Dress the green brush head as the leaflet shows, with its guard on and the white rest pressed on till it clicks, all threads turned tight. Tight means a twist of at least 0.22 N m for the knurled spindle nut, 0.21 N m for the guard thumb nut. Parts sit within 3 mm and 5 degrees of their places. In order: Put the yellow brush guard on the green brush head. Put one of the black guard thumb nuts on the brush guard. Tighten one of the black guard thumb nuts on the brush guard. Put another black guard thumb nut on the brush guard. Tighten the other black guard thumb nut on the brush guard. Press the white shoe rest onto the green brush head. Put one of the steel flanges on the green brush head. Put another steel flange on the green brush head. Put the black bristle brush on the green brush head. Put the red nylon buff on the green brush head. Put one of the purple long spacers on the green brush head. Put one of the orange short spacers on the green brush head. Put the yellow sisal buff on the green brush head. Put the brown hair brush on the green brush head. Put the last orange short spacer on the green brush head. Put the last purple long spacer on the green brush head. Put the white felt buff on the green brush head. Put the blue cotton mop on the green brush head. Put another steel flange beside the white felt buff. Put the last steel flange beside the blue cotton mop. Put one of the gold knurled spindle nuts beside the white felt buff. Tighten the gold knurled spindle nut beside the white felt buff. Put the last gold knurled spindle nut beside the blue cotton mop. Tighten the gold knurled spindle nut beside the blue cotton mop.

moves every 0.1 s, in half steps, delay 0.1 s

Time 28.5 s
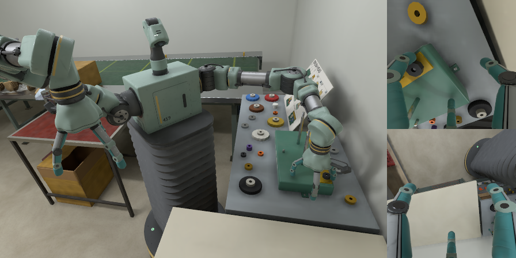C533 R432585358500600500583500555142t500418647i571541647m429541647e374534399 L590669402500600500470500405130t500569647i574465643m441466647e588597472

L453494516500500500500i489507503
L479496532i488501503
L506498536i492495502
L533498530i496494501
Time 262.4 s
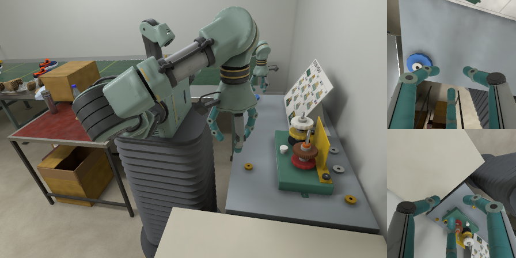C533 R516585364500600500493500600052t500466646i530517646m471517646e453551344 L586657589500600499549499413053t500534647i530482647m470482647e518594605

L482554607502494501500
L484550595
L485542581501496498500
L488528558
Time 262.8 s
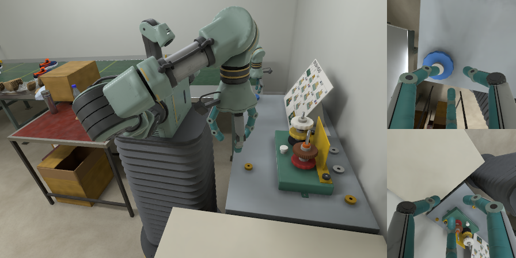C533 R516585364500600500493500600052t500466646i530517646m471517646e453551344 L583666607499600500552500415053t500534647i530482647m470482647e513598608

L489518538
L493508521
L495504512
hold
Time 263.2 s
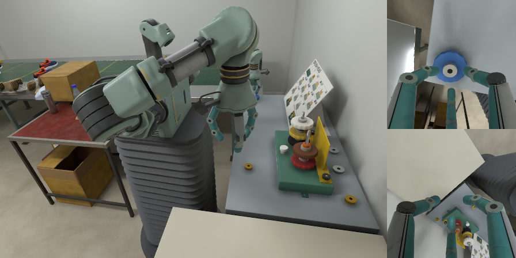C533 R516585364500600500493500600052t500466646i530517646m471517646e453551344 L582670614500600500553500415053t500534647i530482647m470482647e512600608

hold
hold
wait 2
L497510500
L499524502
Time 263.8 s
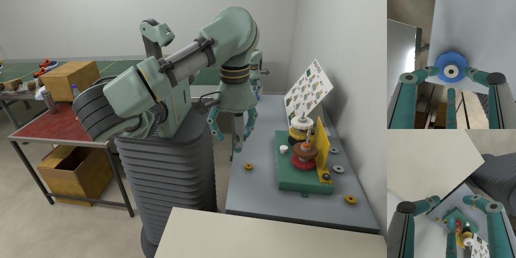C533 R516585364500600500493500600052t500466646i530517646m471517646e453551345 L582671615500600500553500415053t500534647i530482647m470482647e512600608

L499532502
L500530500t500495500i496503500m504503500
L498522499t500487500i489506500m511507500
L498514499i489506500
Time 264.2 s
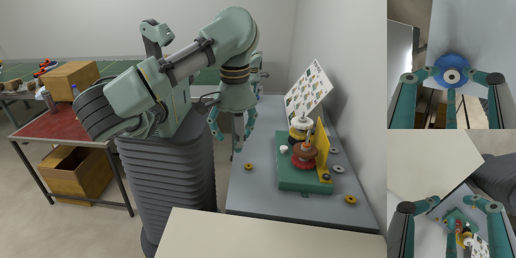C533 R516585364500600500493500600052t500466646i530517646m471517646e453551345 L582677615500600500553500415048t500531647i528484647m472484647e514600608

Lt500497499i496502499m504502499
Lt500493498i492505497m508505497
Lt500491496i489507495m512507495
hold
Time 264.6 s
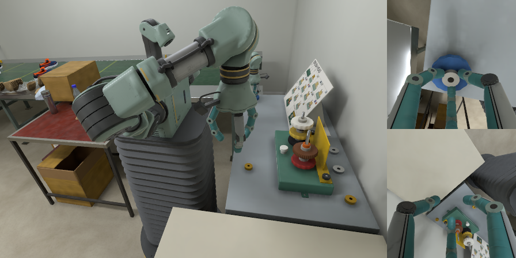C533 R516585364500600500493500600052t500466646i530517646m471517646e453551345 L582678615500600500553500415029t500522646i520488646m480489646e514600607

Lt500492497
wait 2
L497474495
L499450486500498500500
L502428460
L505420434
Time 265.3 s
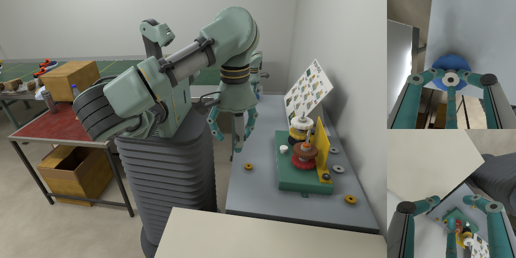C533 R516585364500600500493500600052t500466646i530517646m471517646e453551344 L582675614500600500553500415028t500522646i520489646m480489646e513600608

L510418410
L510418400500498500500
L511418395
L511420395
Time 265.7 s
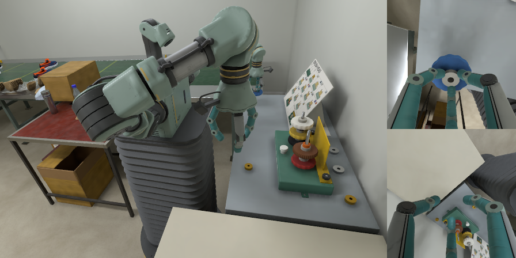C533 R516585364500600500493500600052t500466646i530517646m471517646e453551345 L584661601500600500554500416028t500522646i520489646m480489646e514598608

L511420395500498500500
L510420394
L510418394i489505496
L510418394499498502500
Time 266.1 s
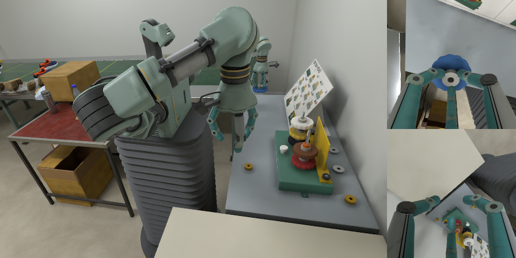C533 R516585364500600500493500600052t500466646i530517646m471517646e453551345 L587648582500600500555500416028t500522646i520489646m480489646e519593604

L511418395e553446455
L511420395
L511420395500498500500
L511420395
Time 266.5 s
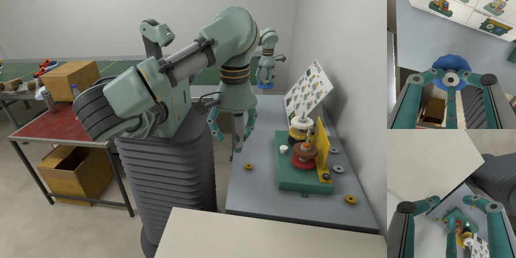C533 R516585364500600500493500600052t500466646i530517646m471517646e453551345 L589634564500600500556500417028t500521646i519488646m480489646e528584598

L510424400500498500500
L508428405
L507440423
L504454441498498499500
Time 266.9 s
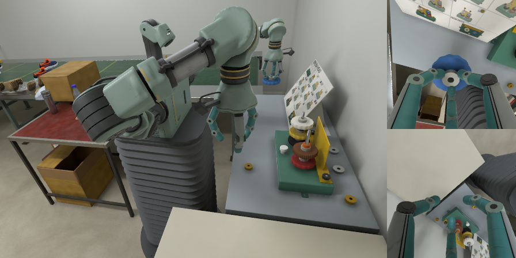C533 R516585364500600500493500600052t500466646i530517646m471517646e452551345 L592621546500600500557500418028t500521646i519488646m480489646e536575588

L501472467
hold
hold
hold
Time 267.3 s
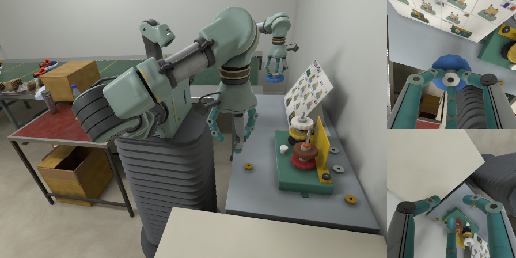C533 R516585363500600500493500600052t500466646i530517646m471517646e452551345 L593615538500600500557500418028t500521646i519488646m480489646e540571582

Lm511505495
hold
hold
B500500497
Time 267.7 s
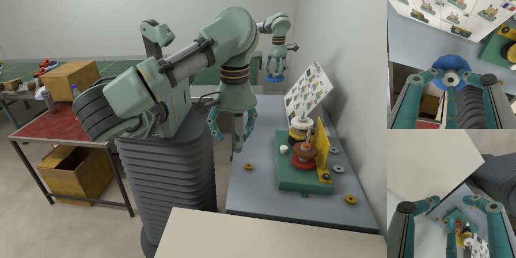C533 R516585364500600500493500600052t500466646i530517646m471517646e452551345 L593615538500600500557500418028t500521646i519488646m480489646e540571582

B500500487
B501500472
B501500458
B501500446
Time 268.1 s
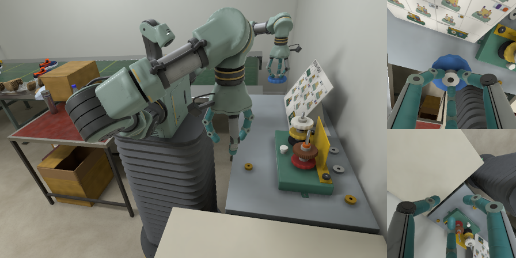C533 R511585361500600500497500600052t500466646i530517646m471517646e447551345 L595615533500600500554499416028t500521646i519488646m480489646e544571579

B501500437
B502499430
B502499426
B501500425
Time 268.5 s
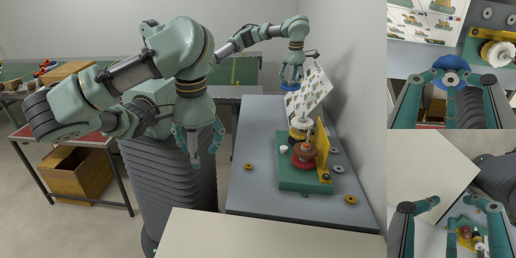C533 R490585352500600500515500599052t500466646i530517646m471517646e424551347 L603615505500600500538500408028t500521646i519488646m480489646e561571560

B501500429
B502500435
B501500444
B501500455
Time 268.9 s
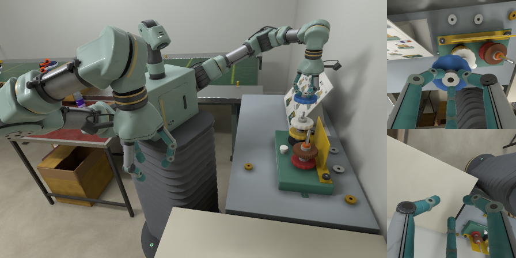C533 R464585345500600500536500593052t500466646i530517646m471517646e398551355 L606615472500600500518500402028t500521646i519488646m480489646e577571534

B501499469
B501500484
hold
hold
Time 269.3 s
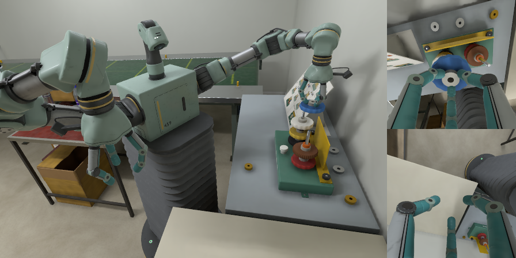C533 R451585344500600500545500589052t500466646i530517646m471517646e387551360 L606615456500600500508500400028t500521646i519488646m480489646e583571521

hold
hold
hold
L495496496
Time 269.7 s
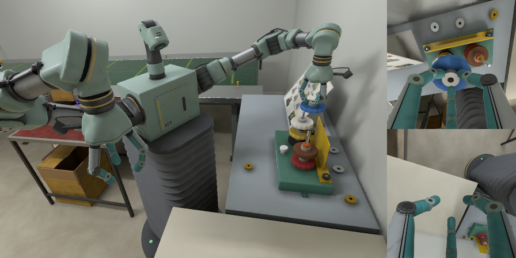C533 R452585345500600500545500589052t500466646i530517646m471517646e387551360 L606615456500600500508500400028t500521646i519488646m480489646e583571521

L488496480
L478496458500498500500
L464500431500496500500
L456504412500494500500
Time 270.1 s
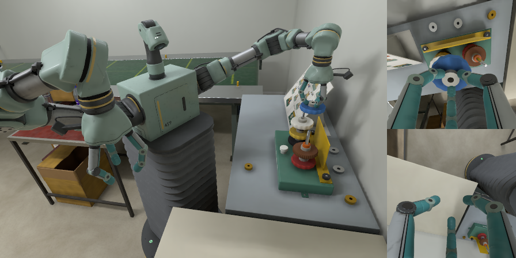C533 R451585345500600500545500589052t500466646i530517646m471517646e387551360 L605615453500600500508500400028t500521646i519488646m480489646e583571519

L454512408
L458522419500496500500
L469524443
L480520465
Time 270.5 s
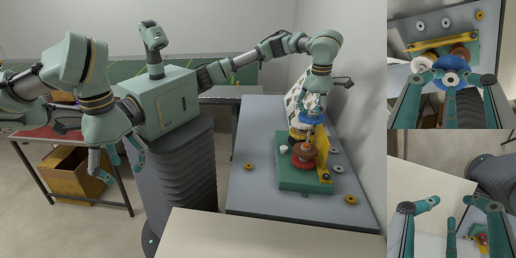C533 R451585344500600500545500589052t500466646i530517646m471517646e387551360 L597617437500600500511500401028t500521646i519488646m480489646e584571506

L488512483i489505495m511505495
L492506491
L495502496
hold
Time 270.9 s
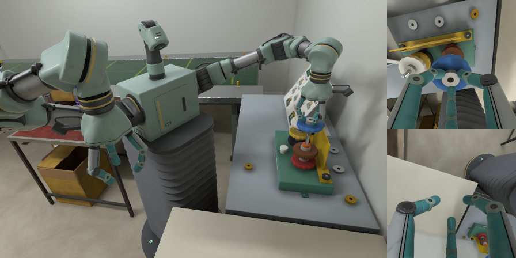C533 R451585345500600500545500589052t500466646i530517646m471517646e387551360 L595620432500600500512500401028t500521646i519488646m480489646e585572501

L499498502500498500500
hold
hold
hold
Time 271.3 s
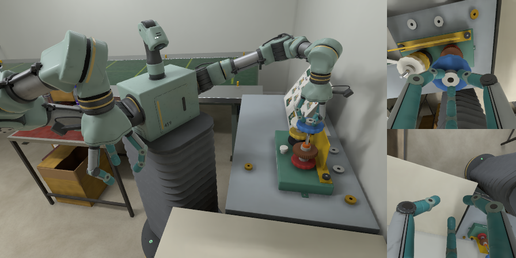C533 R451585344500600500545500589052t500466646i530517646m471517646e387551360 L595620432500600500513500401028t500521646i519488646m480489646e585572501

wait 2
L500502500
L498506499
L498510499
L498512499
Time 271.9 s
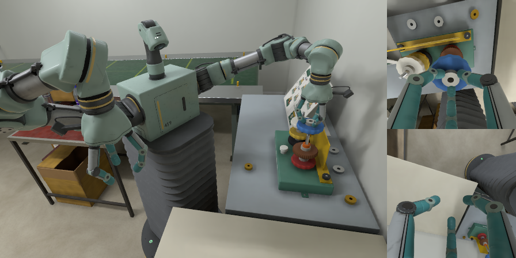C533 R451585344500600500545500589052t500466646i530517646m471517646e387551360 L595621431500600500513500401028t500521646i519488646m480489646e585573501

L499518502
L499526502
L499536504
L500544503
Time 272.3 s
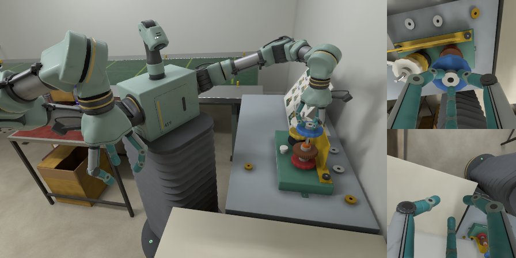C533 R451585344500600500545500589052t500466646i530517646m471517646e387551360 L595625431500600500513500401028t500521646i519488646m480489646e585575501

L499556502
L499564502t500495498i491503496m509504496
L499554502t500498499i497501499m503501499
L497534503t500501500i501500500m499500500
